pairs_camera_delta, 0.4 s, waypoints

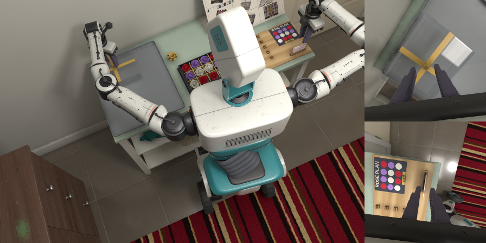R 573 -395 1558, 10 39 92, 38 83 -40, 22. L -352 -291 1642, 11 39 91, 92 31 -24, 46. Base. Camera 1461, -11 -39 -92

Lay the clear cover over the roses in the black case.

R: position x=-1 y=+0 z=+0 | L: position x=+5 y=+13 z=+26 rotation rx=+0.1 ry=+0.0 rz=+0.5 | base forward=+0 left=+0 turn_left=+0.0
